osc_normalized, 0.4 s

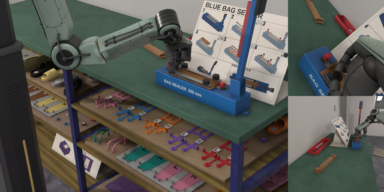R 462 -224 79, 5 2 -100, 90 43 5, 8, tips 22 36 128, 24 74 130, 8 54 76, -14 52 67. Base. Camera -673 -1318 795, 59 66 -46, 73 -68 -5

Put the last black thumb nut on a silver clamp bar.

[0.001, 0.003, -0.031, 0.000, 0.000, 0.000, 1.00, 0.000, 0.000, 0.000, 0.000, 0.000, 0.000, 0.000, 0.000, 0.000, 0.000, 0.000, 0.000, 0.000, 0.000, 0.000]
